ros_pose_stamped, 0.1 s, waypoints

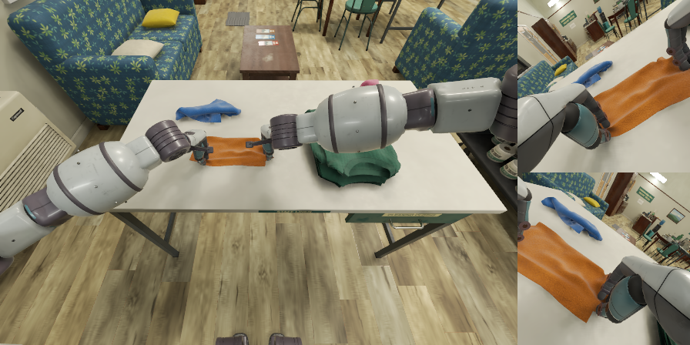R 704 -37 821, 2 1 -100, 99 11 2, 7, tips 22 42 154, 30 70 155, 6 70 154. L 677 208 821, 2 -1 -100, -100 -2 -2, 1, tips 21 -46 153, 30 -68 155, 6 -66 154. Base. Head 0 55. Camera 191 0 1422, 57 0 -82, 0 -100 0
right_pose: {position: {x: 0.7035, y: -0.0367, z: 0.8214}, orientation: {x: 0.668, y: 0.744, z: 0.010, w: 0.004}}
right_gripper: {position: 0.0073}
right_thumb: {thumb_x: 0.0216, thumb_y: 0.0422, thumb_z: 0.1539}
right_index: {index_x: 0.0298, index_y: 0.0701, index_z: 0.1548}
right_middle: {middle_x: 0.0058, middle_y: 0.0698, middle_z: 0.1545}
left_pose: {position: {x: 0.6774, y: 0.2078, z: 0.8214}, orientation: {x: -0.712, y: 0.702, z: -0.012, w: 0.006}}
left_gripper: {position: 0.0011}
left_thumb: {thumb_x: 0.0211, thumb_y: -0.0456, thumb_z: 0.1534}
left_index: {index_x: 0.0296, index_y: -0.0679, index_z: 0.1547}
left_middle: {middle_x: 0.0059, middle_y: -0.0664, middle_z: 0.1541}
base: {forward: 0.0000, left: 0.0000, turn_left: 0.000}
head: {pan: -0.001, tilt: 0.961}

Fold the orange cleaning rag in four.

right_pose: {position: {x: 0.7055, y: -0.0367, z: 0.8174}, orientation: {x: 0.668, y: 0.744, z: 0.009, w: 0.004}}
right_gripper: {position: 0.0002}
right_thumb: {thumb_x: 0.0216, thumb_y: 0.0492, thumb_z: 0.1529}
right_index: {index_x: 0.0298, index_y: 0.0651, index_z: 0.1548}
right_middle: {middle_x: 0.0058, middle_y: 0.0648, middle_z: 0.1545}
left_pose: {position: {x: 0.6797, y: 0.2078, z: 0.8173}, orientation: {x: -0.712, y: 0.702, z: -0.013, w: 0.009}}
left_gripper: {position: 0.0003}
left_thumb: {thumb_x: 0.0211, thumb_y: -0.0503, thumb_z: 0.1532}
left_index: {index_x: 0.0296, index_y: -0.0629, index_z: 0.1547}
left_middle: {middle_x: 0.0059, middle_y: -0.0624, middle_z: 0.1541}
base: {forward: 0.0001, left: 0.0000, turn_left: 0.000}
head: {pan: -0.001, tilt: 0.959}
